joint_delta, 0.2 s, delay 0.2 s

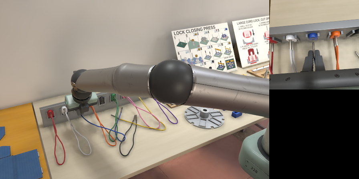R joints 14 72 -60 72 51 39 20, 503 -556 67, 0 -50 -86, -100 0 0, 5. Torso joints 529. Camera 663 232 606, -40 -77 -49, -89 46 0

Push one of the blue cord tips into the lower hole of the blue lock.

R513505500481498506502495
